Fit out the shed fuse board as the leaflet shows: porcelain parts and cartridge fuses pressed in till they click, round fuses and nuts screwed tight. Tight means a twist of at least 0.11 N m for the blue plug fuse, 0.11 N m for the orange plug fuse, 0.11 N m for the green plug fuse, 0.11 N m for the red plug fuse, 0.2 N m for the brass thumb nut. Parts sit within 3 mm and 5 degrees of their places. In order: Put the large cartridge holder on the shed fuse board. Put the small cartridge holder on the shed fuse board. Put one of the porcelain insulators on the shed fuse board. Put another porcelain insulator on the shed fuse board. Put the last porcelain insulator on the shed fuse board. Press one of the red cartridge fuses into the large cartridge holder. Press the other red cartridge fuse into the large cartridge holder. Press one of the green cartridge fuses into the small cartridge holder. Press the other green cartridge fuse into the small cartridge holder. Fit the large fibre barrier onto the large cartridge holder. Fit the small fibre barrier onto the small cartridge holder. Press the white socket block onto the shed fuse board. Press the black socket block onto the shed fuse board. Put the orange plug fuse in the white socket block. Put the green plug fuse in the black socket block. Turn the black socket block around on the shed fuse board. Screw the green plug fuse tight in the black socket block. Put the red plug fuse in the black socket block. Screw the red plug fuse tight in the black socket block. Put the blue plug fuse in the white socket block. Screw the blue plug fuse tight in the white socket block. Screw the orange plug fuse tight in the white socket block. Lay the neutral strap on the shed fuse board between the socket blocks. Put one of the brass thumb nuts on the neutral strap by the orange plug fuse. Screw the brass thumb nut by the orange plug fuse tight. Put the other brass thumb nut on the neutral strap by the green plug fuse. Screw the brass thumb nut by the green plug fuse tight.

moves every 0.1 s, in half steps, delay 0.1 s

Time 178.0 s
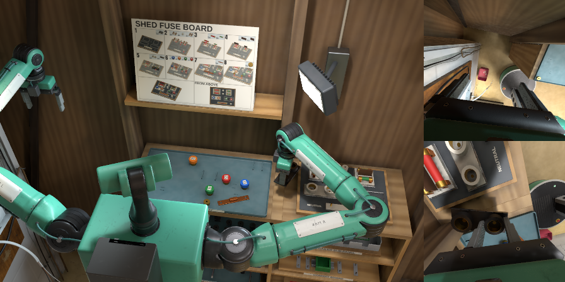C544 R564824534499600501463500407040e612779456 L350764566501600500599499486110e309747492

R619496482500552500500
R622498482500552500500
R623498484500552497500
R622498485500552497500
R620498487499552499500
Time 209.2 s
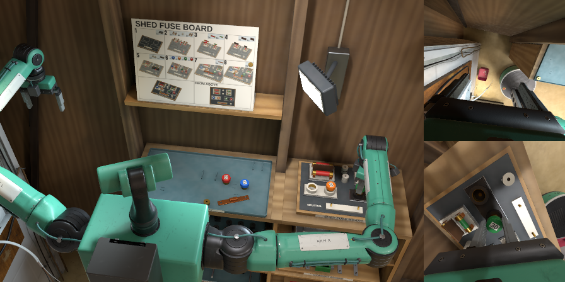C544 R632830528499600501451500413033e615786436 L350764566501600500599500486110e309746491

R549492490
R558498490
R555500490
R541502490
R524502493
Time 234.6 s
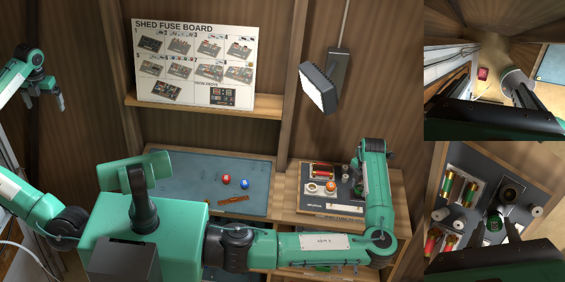C544 R631833528499600501557502418042e615788436 L350764566501600500599500486110e308744491

R499498496500426500500
hold
hold
hold
R500498500500500500460
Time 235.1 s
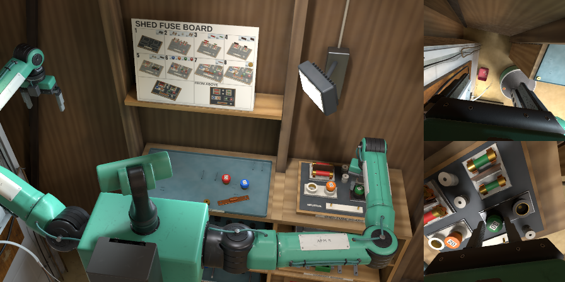C544 R631833528498600501591502459042e615788436 L350764566501600500599500486110e308744491

R500498500500500500460
R499498499501500499466
hold
R499498499500526500500
R499498499500574500500
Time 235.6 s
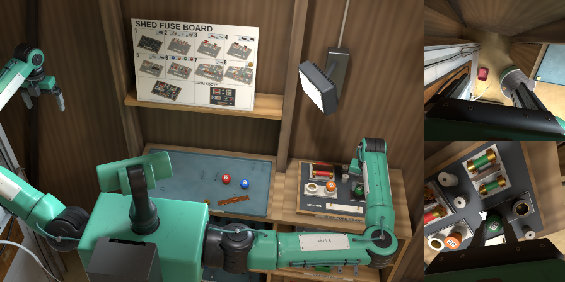C544 R631833528499600501591502459033e615788436 L350764566501600500599499486110e308744491

R499498499500610500500
R500498500499620501500
R499500501499622501500
R499500501500622500500
R500500500499622499500
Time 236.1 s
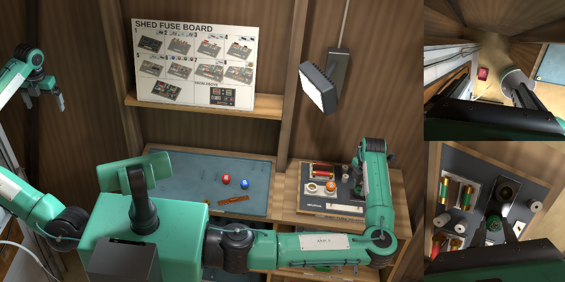C544 R631833528499600501526502403033e615788436 L350764566501600500599499486110e308744491

R500500500499622501500
R500500500499624501500
R500500500499622501500
R500500500499622501500e501496507
R501500501499622501500
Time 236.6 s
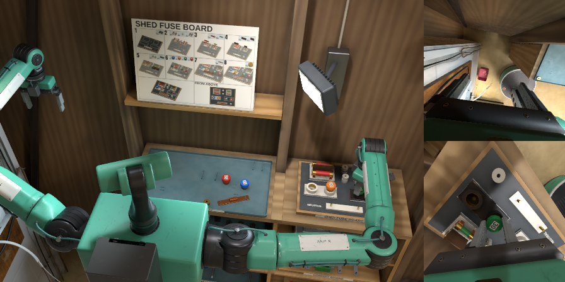C544 R631833528499600502425500434033e615789436 L350764566501600500599499486110e308744491

R501500501499622501500
R501500499499622501500
R501500499500622503500
R501500499501622501500
R501500499501622501500
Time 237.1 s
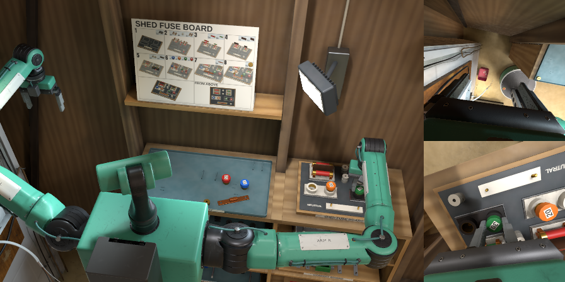C544 R631834528499600501407499537033e615788436 L350764566501600500599499486110e308744491

R501500499501622501500
R501500499501624501500
R501500499501622501500
R501500499500622500500
R500500497500622500500e500494503 Le503498500
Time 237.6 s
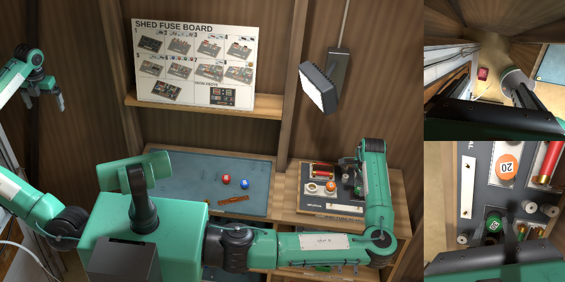C544 R631834528499600501492499600033e615789436 L350764566501600500599499486110e308744491

R500500497500622500500 Le503504506
R500500497500622500500
R499500499500624500500
R499500499500624500500
R499500499500594500500
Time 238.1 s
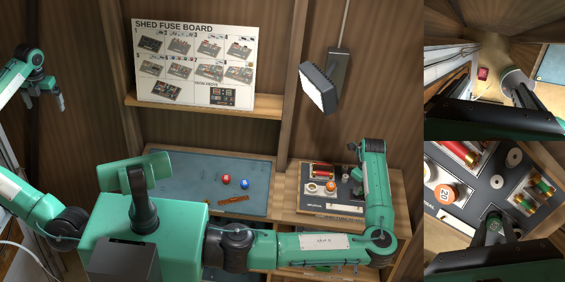C544 R631834528499600501586500552033e615788436 L350764566501600500599499486110e308745491

R499500499500548500500
R499500499500514500500
hold
hold
R499500499500500500510
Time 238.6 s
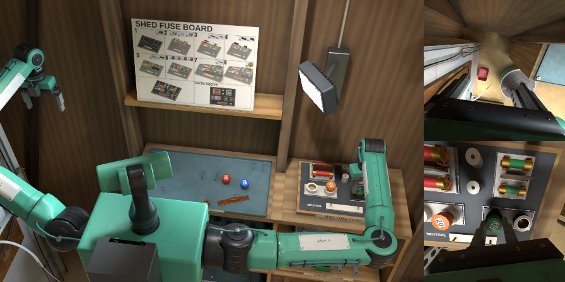C544 R631834528499600501599501511033e615788436 L350764566501600500599499486110e308745491

R499500499500500500509
hold
hold
R499496499500474500500
R500496500500428500500
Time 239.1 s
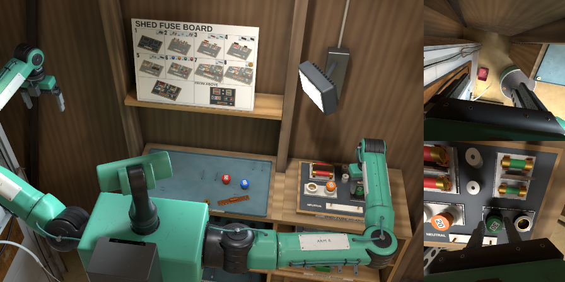C544 R631834528499600501599501512042e615788436 L350764566501600500599500486110e308745491

R500498500501394501500
R499498499501384501500
R500498497501382499500
R499498499501382499500
R499498499501382499500
